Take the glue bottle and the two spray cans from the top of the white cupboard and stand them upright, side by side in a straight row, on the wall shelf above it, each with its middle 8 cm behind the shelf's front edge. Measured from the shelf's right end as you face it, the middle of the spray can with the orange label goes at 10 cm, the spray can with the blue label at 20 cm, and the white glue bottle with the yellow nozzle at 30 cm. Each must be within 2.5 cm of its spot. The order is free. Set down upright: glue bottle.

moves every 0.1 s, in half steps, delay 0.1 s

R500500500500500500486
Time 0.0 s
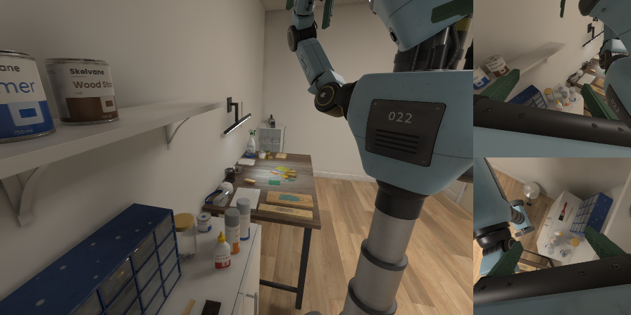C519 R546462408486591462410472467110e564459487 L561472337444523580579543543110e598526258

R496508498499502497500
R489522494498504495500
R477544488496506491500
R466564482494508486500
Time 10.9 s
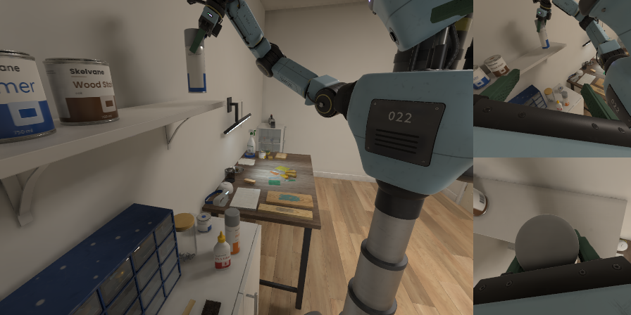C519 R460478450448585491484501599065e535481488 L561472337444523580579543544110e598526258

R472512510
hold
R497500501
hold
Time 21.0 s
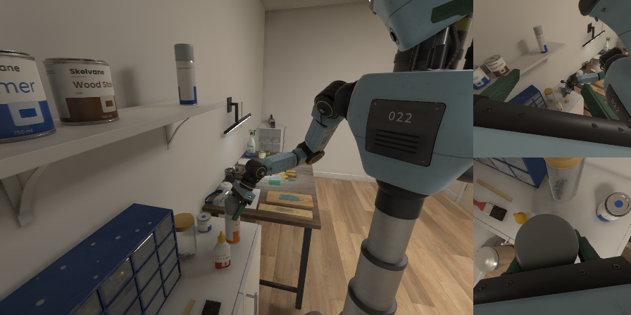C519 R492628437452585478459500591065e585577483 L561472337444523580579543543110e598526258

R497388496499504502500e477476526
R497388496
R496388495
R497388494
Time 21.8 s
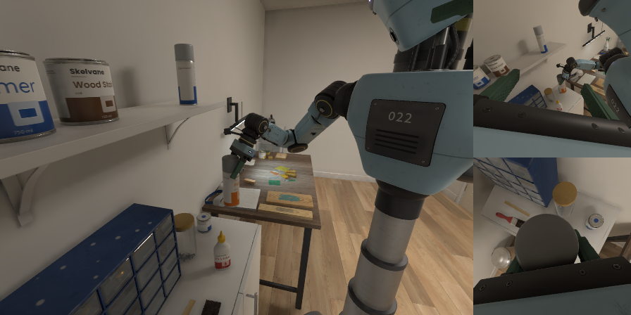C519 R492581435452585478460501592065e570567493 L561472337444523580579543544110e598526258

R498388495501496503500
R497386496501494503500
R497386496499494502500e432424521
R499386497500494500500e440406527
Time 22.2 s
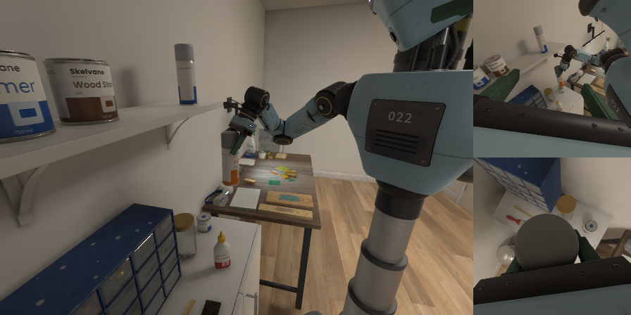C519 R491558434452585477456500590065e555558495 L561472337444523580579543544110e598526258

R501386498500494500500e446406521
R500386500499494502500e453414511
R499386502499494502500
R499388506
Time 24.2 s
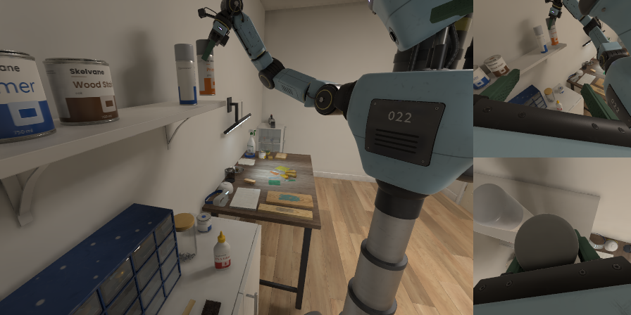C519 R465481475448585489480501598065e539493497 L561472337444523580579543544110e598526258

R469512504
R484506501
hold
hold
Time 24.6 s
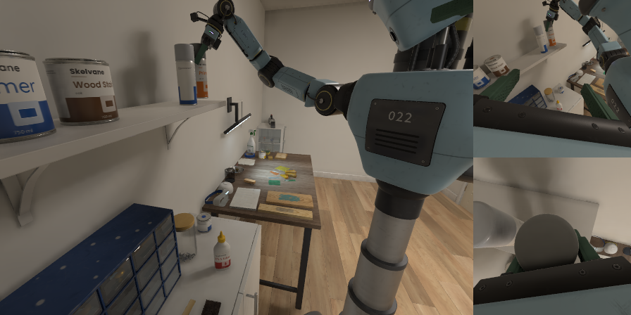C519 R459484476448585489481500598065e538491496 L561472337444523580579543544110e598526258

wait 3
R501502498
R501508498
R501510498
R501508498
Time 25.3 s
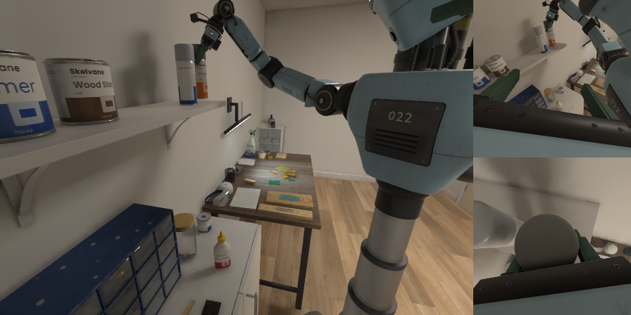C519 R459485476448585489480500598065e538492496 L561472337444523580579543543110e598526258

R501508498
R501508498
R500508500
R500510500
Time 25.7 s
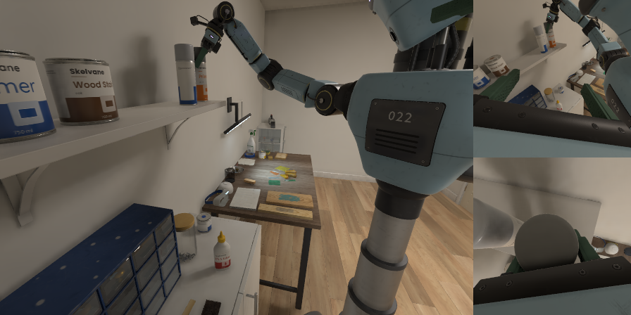C519 R459487475448585489480500598065e538495497 L561472337444523580579543543110e598526258

R502510501
R500498500
hold
hold
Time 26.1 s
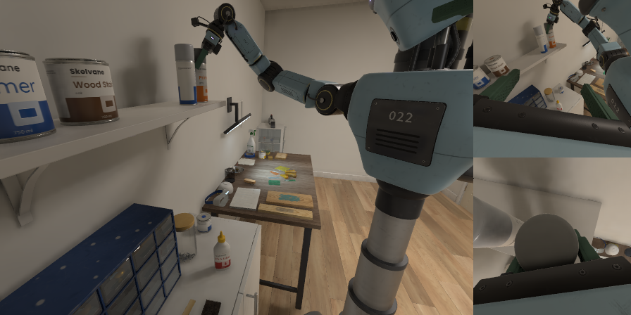C519 R459488475447584489480500598065e538496497 L561472337444523580579543543110e598526258

R503498499
hold
hold
R500500500500500500516
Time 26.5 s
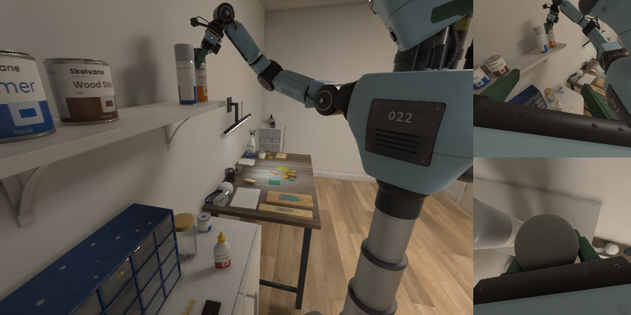C519 R459488475448585489480500598065e538495497 L561472337444523580579543543110e598526258

hold
hold
hold
hold
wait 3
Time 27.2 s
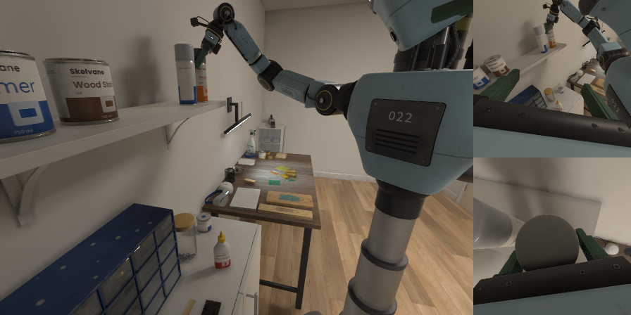C519 R459488475448584489480500598081e538495497 L561472337444523580579543543110e598526258

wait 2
R502500501
R514498503
R532498503
R553500503
R563504504
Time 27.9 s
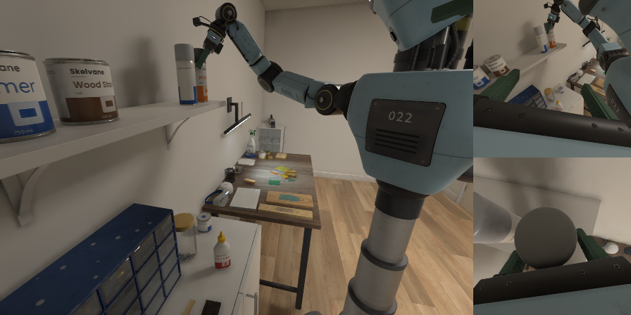C519 R462488476448585489481500598081e538498498 L561472336444523580579543543110e598526258

R550506499
R528508494
R516508491
R515506490
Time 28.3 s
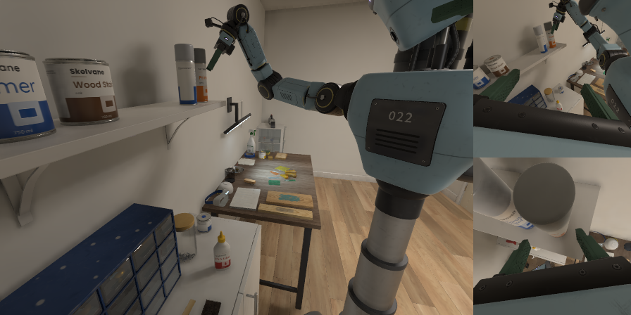C519 R472489476447584489481500598081e538505500 L561472337444523580579543543110e598526258

R517504493
R517504493
R517506493
R515508492
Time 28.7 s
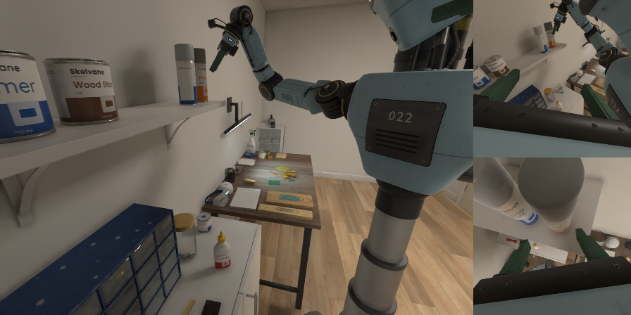C519 R476490474448585489481501598081e541506501 L561472337444523580579543543110e598526258

R517506493502500501500e523496512
R517506493e525496513
R518508491e531492514
R527528474500498500500e564480525
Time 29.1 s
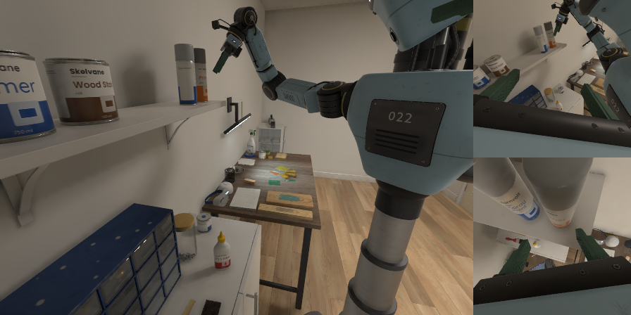C519 R480492473447584490481500598081e547505504 L561472337444523580579543543110e598526258

R542554450500496496500e591464528
R545570436501496494500e582466521
R538576428502496492500e541482508
R526582425500494491500
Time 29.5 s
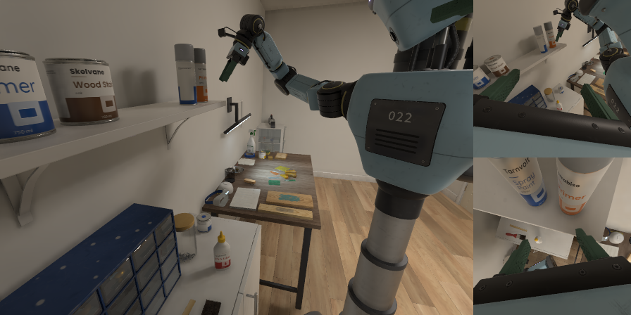C519 R487502464450586490480499598081e560500508 L561472337444523580579543543110e598526258

R517586430501494489500
R515588433502494488500
R516586436502492488500
R512558456500494491500e485494494
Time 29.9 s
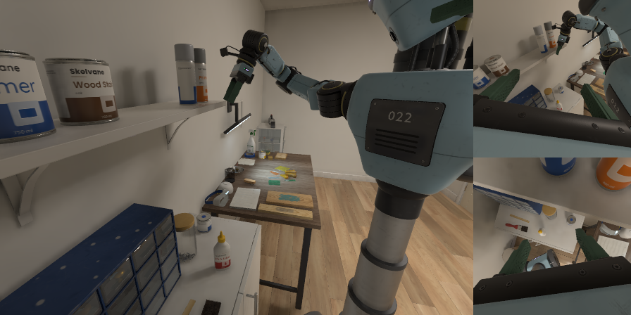C519 R492520449457590490476500597081e559500508 L561472337444523580579543543110e598526258

R504524484500498496500e509470496
Re525452495
R502498501e529448493
Re530446491
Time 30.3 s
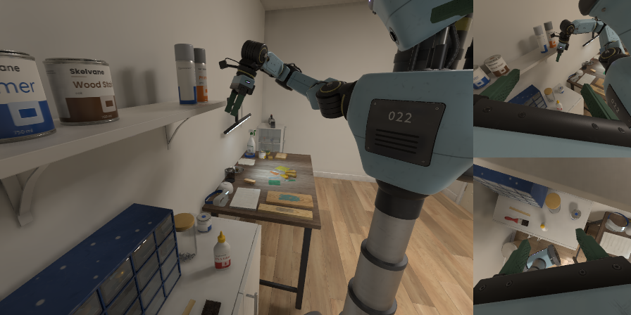C519 R493528444461592489474500597081e560495507 L561472337444523580579543544110e598526258

Re532444487
R500500500e532440483
Re532440478
Re530438473
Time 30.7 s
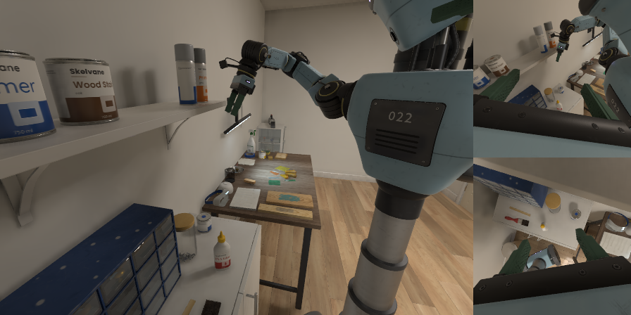C519 R494528443461591489474500596081e566483504 L561472336444523580579543544110e598526258

Re528440469
R502522488499498497495e508452472
R506560467501494494500
R509590453502492492500
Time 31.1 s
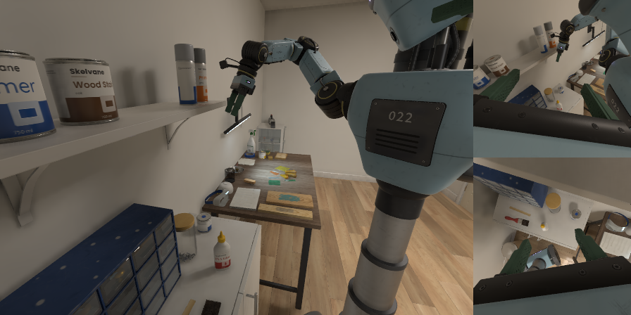C519 R494529442461592489473500596076e570470498 L561472336444523580579543544110e598526258

R508600450502492492500
R506600455503494495500
R506600458501492498500
R508602464499492502500
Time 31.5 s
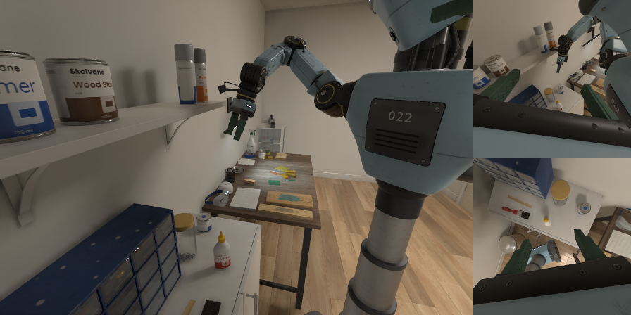C519 R496550433467594489468500595076e555471495 L561472337444523580579543544110e598526258

R505604469497492505500
R504606475496492507500
R503604481495494509500e451604515
R504604484494494511500e464616513
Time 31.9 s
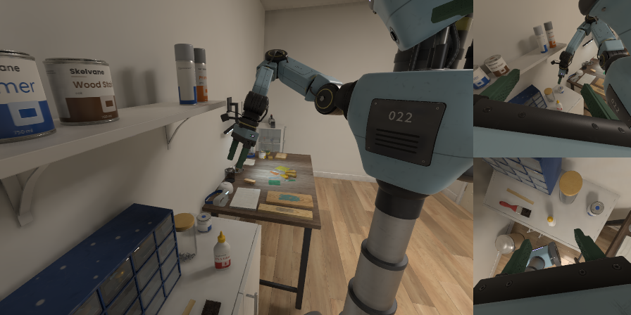C519 R497572426466593486462500593076e540486495 L561472336444523580579543544110e598526258

R505606487495494513500
R505608491495494513500
R503606495495494513500
R502608496496494512500
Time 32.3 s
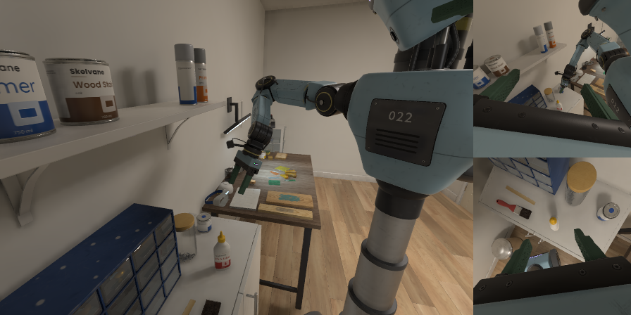C519 R499596423460590481458500591076e535512498 L561472336444523580579543543110e598526258

R502608496495494509500
R500602496496496507500e552620500
R497596496497498505500e595648496
R498580504500500504500e608636489
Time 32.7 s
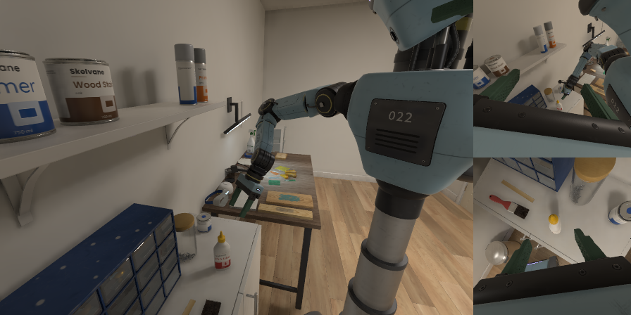C519 R499619422455586476454500589076e542537499 L561472336444523580579543543110e598526258

R497560505e582596482
R496534500e545554483
R496514498500500500500e518522491
hold
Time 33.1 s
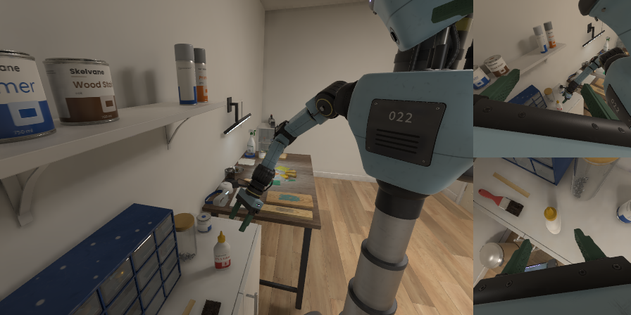C519 R499632422453585476454500589076e559559496 L561472337444523580579543543110e598526258

hold
hold
R494512499
R485528494
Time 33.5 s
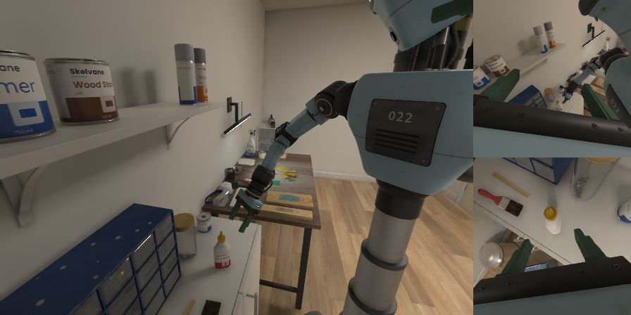C519 R498632422453585475454500589076e559560495 L561472337444523580579543543110e598526258

R474550489500502500500e510550464
R465566484500504500500e516566448
R459576478e505566439
R458578478
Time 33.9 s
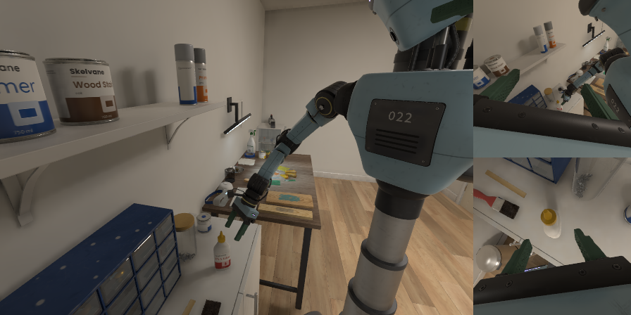C519 R493642420453585476455500589076e561569488 L561472337444523580579543543110e598526258

R463570480
R470552484500500500493
R479536489
R487526491
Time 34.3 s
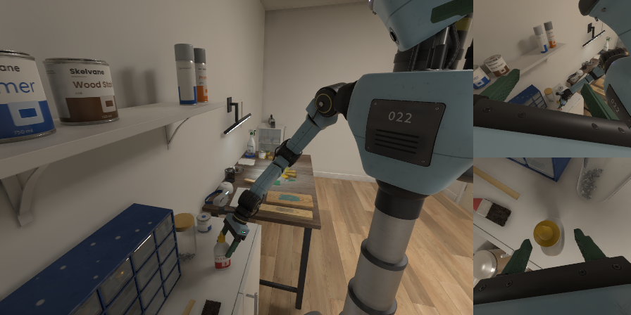C519 R485657416453585477455500590070e558578477 L561472336444523580579543544110e598526258

R493514496
hold
hold
R500500500500500500460
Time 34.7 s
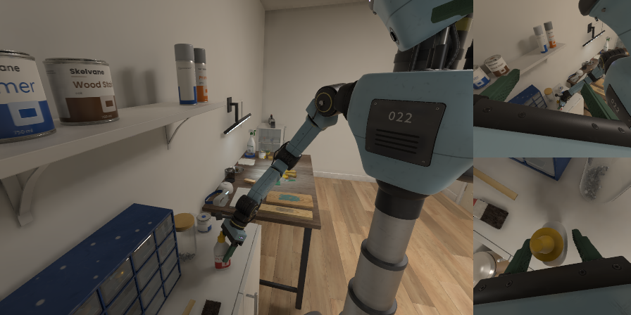C519 R483661415452585477455500590069e557580473 L561472336444523580579543544110e598526258

R500500500500500500460
R500500500500500500460
R500500500500500500460
R500500500500500500460
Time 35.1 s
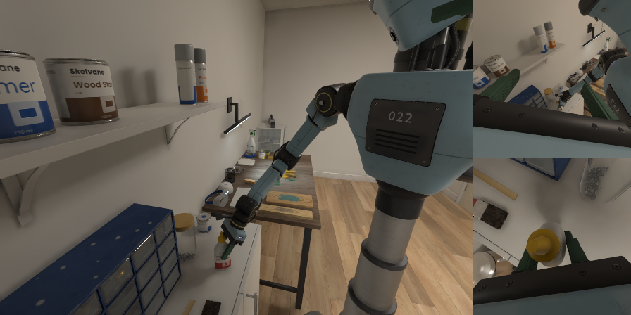C519 R483661415452585477455500590043e557580473 L561472337444523580579543544110e598526258

R500500500500500500490
R500500500500500500490
R500500500500500500490
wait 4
R500488500
R500472500
R500448500
R502430501500502500500
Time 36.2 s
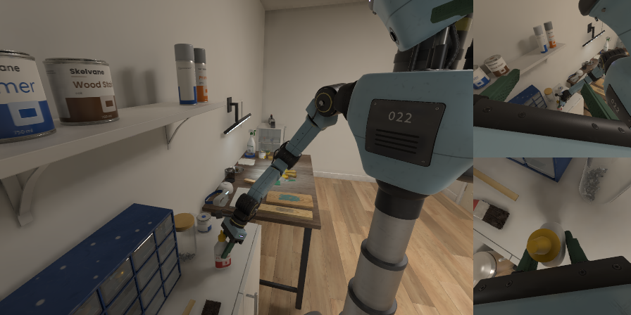C519 R483658415453585477455500590043e557579475 L561472337444523580579543543110e598526258

R502408501500504500500e492468536
R504396497e487462538
R504388497e481456540
R503388495499496502500e475450539
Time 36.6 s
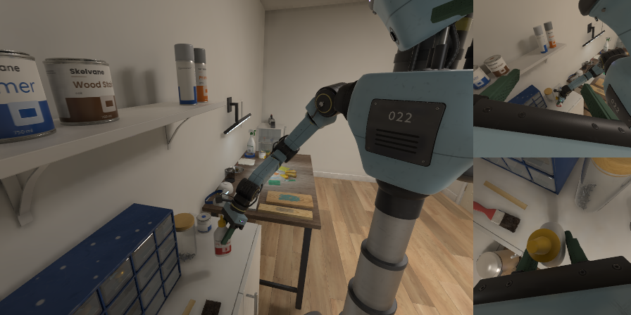C519 R484640415452585478457500590043e555573482 L561472337444523580579543543110e598526258

R506386494499492502500
R506388494500490500500
R506388494
R504386493
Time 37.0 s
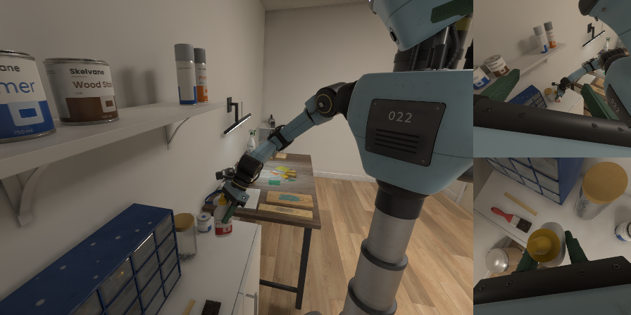C519 R485616413453585475453500588043e550562490 L561472337444522580579543543110e598526258

R506388494500504500500
R505386496500508500500
R504386497499512502500
R502386496499516502500
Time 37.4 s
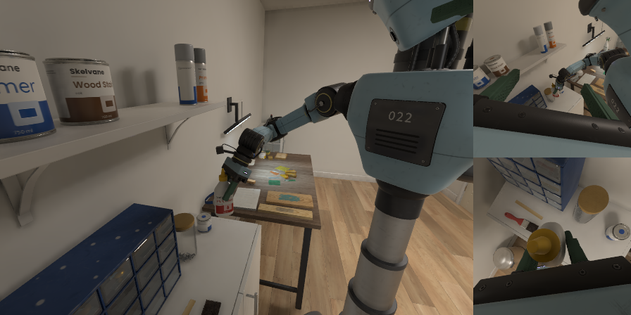C519 R486592412453585476454500589043e543553493 L561472337444522580579543544110e598526258

R502386496500520500500
R502386496498524499500
R501388498498528499500
R501388498500530500500
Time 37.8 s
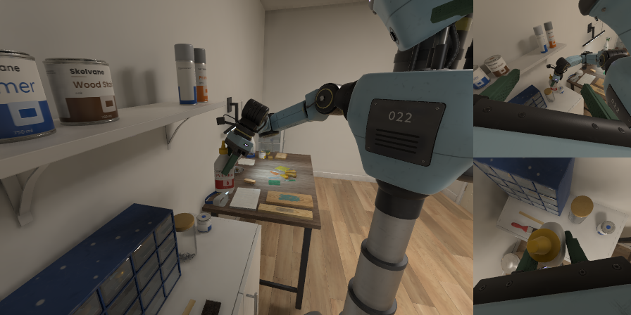C519 R487568412450585483468500595043e533548488 L561472337444523580579543544110e598526258

R501402498499528502500e433476442
R499418497499524502500e445446466
R496428498500520500500e457412491
R497432501500520500500e468398501
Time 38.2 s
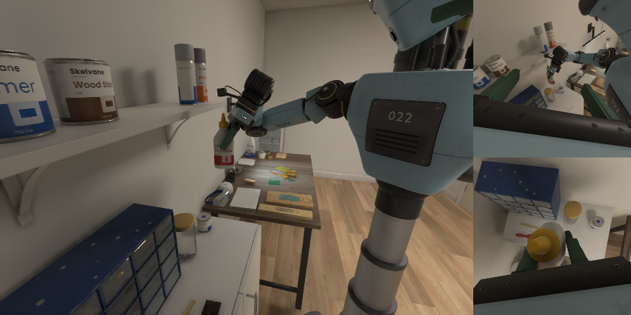C519 R487548411447585493487500599043e520542478 L561472336444523580579543544110e598526258

R499436502500520500500e478402504
R499438502499518502500e487410500
R497438501499518502500e492414498 Le500500500
R496436503499518502500e498412495
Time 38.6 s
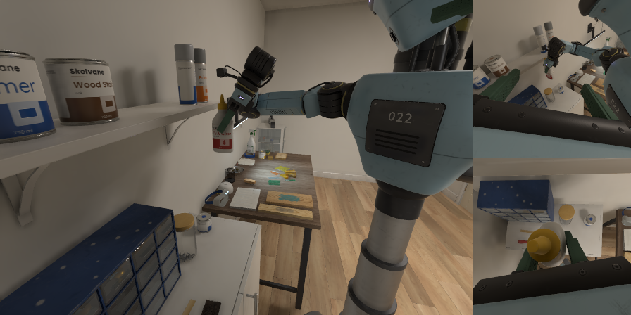C519 R487534412447585502502499600043e514521477 L561472337444523580579543543110e598526258

R495434504500518500500e501416494
R495432502499520502500e505416491
R492426502499522502500e508416489
R487414507499524502500e516408486
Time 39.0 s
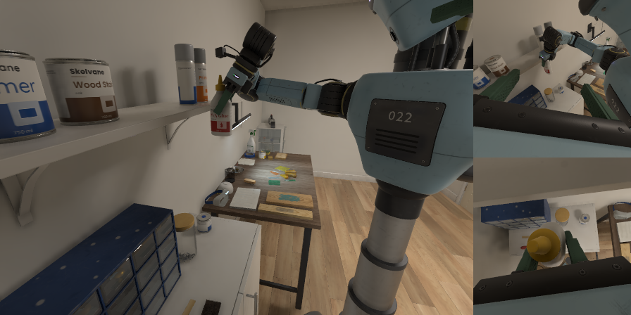C519 R486521412448585509516500599043e514503476 L561472337444523580579543544110e598526258

R480404512500526500500e524404485
R466402518499526502500e525412482
R449412523501526503500e523426478
R428438530501524503500e519444481
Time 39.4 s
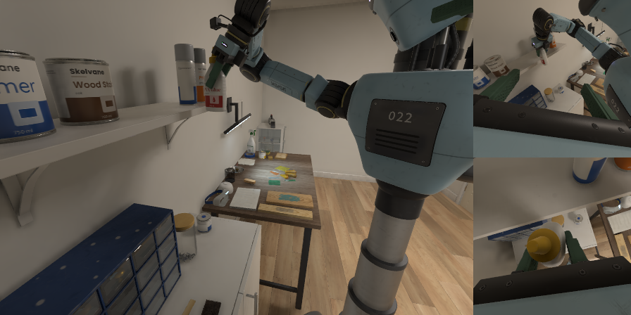C519 R481503415451585518535500594043e518484473 L561472337444522580579543544110e598526258

R411464535499520502500e517456484
R404490540500514500500e509472487
R403508542502510501500e499490486
R418518536501506503500
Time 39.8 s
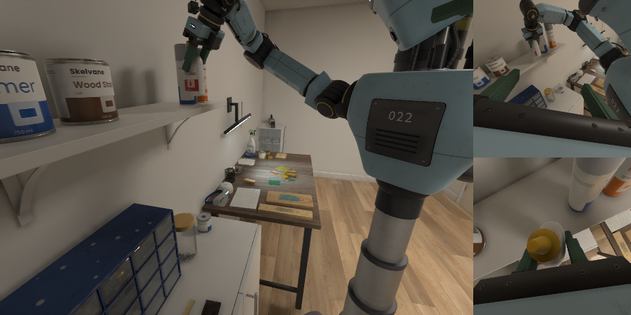C519 R463494422455585525549500587043e522474469 L561472336444523580579543544110e598526258

R434520526
R454516519
R472512510
R487506502
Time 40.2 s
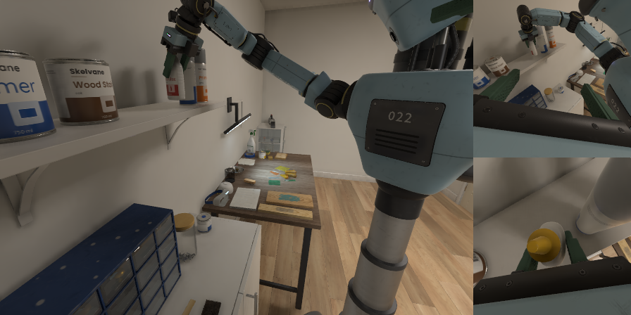C519 R448498429455585527552500586043e519476467 L561472337444523580579543544110e598526258

hold
hold
hold
R500500500
R500504500
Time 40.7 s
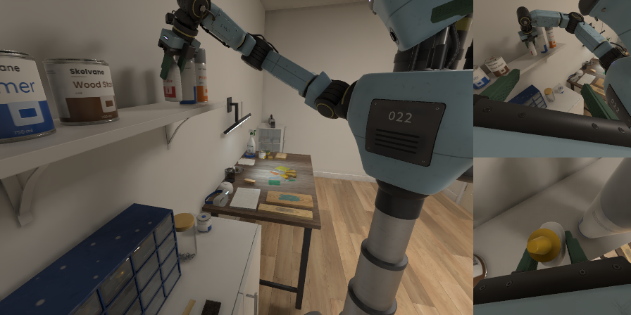C519 R446499429454585527551500586043e519476467 L561472337444523580579543544110e598526258

R501508498
R499510497
R499510497
R501510498
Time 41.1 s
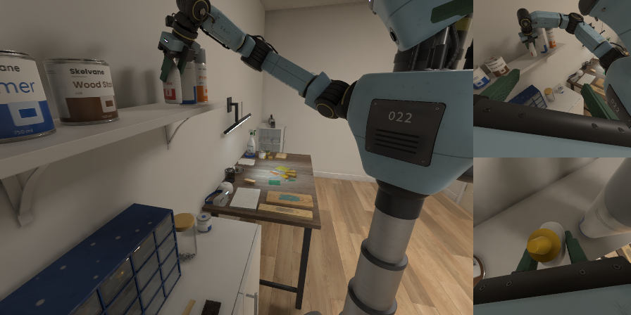C519 R446501429454585527551500586043e519477467 L561472337444523580579543543110e598526258

R501508498
R500508500
R502510501
R502510501
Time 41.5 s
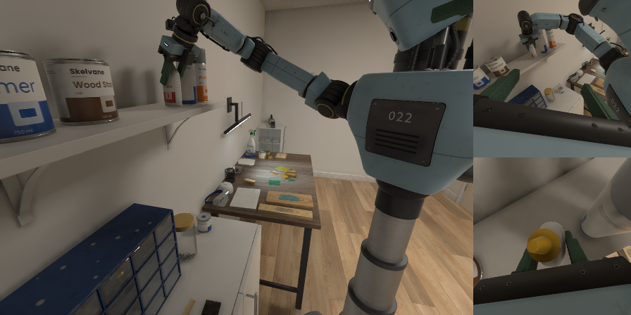C519 R446503429454585527551500586043e518478467 L561472337444523580579543543110e598526258

R500510500
R500512500
R500498500
hold
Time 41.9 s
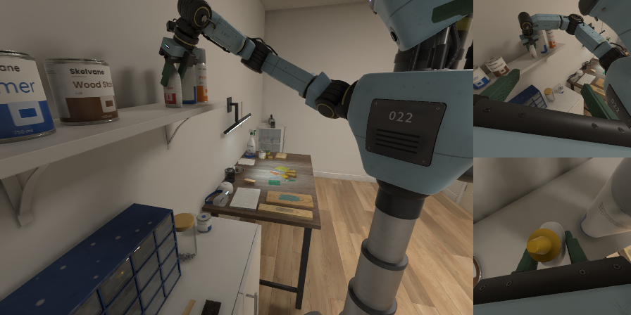C519 R446504429454584527551501586043e518479468 L561472337444522580579543543110e598526258

hold
hold
R503498499
hold
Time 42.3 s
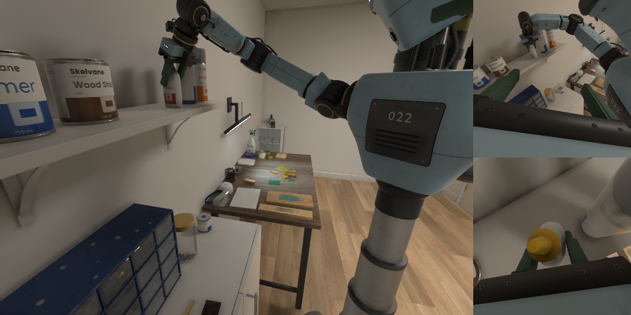C519 R446504429454585527551500586043e518479468 L561472337444523580579543543110e598526258

R500500500500500500516
hold
hold
hold
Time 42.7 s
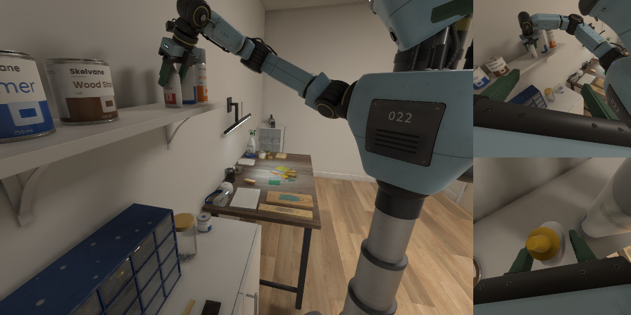C519 R446504429454585527551500586059e518479468 L561472337444523580579543544110e598526258

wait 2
R507500495
R520498488
R535496480
R549494472
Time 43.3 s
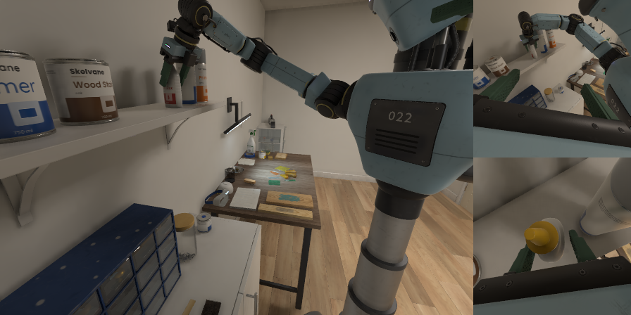C519 R448504428454585527551500586059e518478468 L561472337444523580579543543110e598526258

R564492461500500500540
R581490450500500500540
R586490448500500500540e510476490
R585490450500500500533e512470486
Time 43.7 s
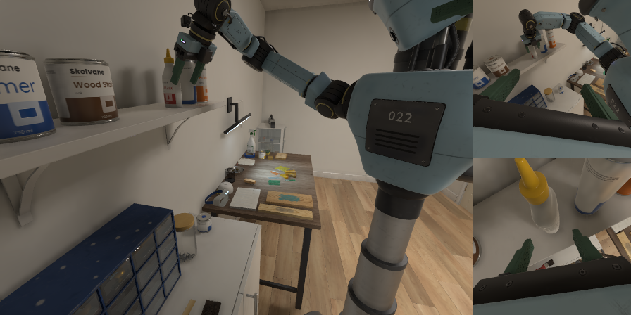C519 R462502420454585527551500586077e520476468 L561472337444523580579543543110e598526258

R572494459e516464483
R552496471e515468485
R530498482e510480490
hold
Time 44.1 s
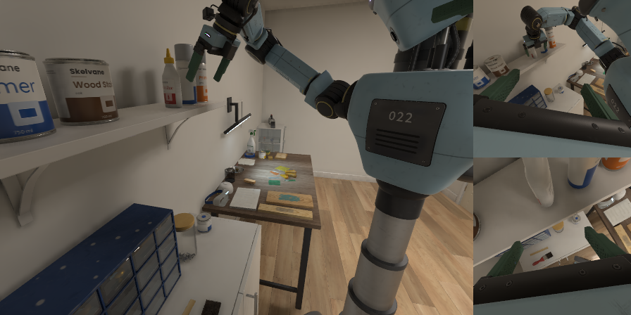C519 R477500411454584527551500586110e523470466 L561472336444523580579543543110e598526258

R501500498
hold
hold
hold
